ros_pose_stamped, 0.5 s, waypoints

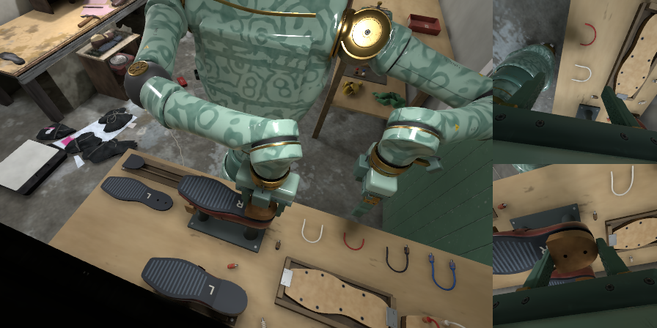R 442 135 1009, 0 0 -100, 0 100 0, 64. L 336 340 1006, 0 0 -100, 100 -2 0, 88. Base. Camera 686 163 1498, -56 -16 -81, -32 95 3
right_pose: {position: {x: 0.4417, y: 0.1347, z: 1.0089}, orientation: {x: 0.002, y: 1.000, z: 0.002, w: 0.001}}
right_gripper: {position: 0.0641}
left_pose: {position: {x: 0.3357, y: 0.3396, z: 1.0062}, orientation: {x: 0.713, y: 0.701, z: 0.000, w: 0.001}}
left_gripper: {position: 0.0877}
base: {forward: 0.0000, left: 0.0000, turn_left: 0.000}

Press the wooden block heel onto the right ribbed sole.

right_pose: {position: {x: 0.4418, y: 0.1349, z: 0.9950}, orientation: {x: 0.002, y: 1.000, z: 0.003, w: 0.001}}
right_gripper: {position: 0.0542}
left_pose: {position: {x: 0.3356, y: 0.3392, z: 1.0063}, orientation: {x: 0.713, y: 0.701, z: 0.000, w: 0.001}}
base: {forward: 0.0001, left: 0.0001, turn_left: 0.000}
